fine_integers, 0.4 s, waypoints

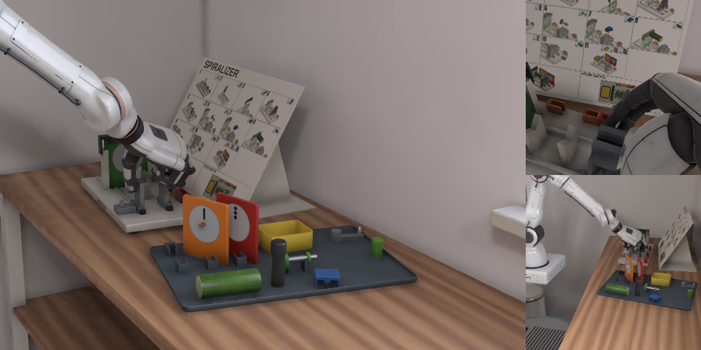R 622 186 904, 1 49 -87, 100 0 1, 59, tips 22 26 177, 34 106 178, 10 106 178, -14 61 79, -31 59 72. Base. Camera 74 -1493 1450, 42 86 -29, 90 -43 2
62191,18554,90360,-19371,-19401,-5225,5860,2190,2645,17658,3372,10637,17793,956,10633,17781,-1403,6134,7940,-3122,5896,7207,0,0,0

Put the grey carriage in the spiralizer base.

62162,18546,90276,-19387,-19392,-5210,7111,2201,1902,17665,3409,11307,17803,950,11389,17805,-1403,5834,8340,-3022,5696,7607,-1,0,0
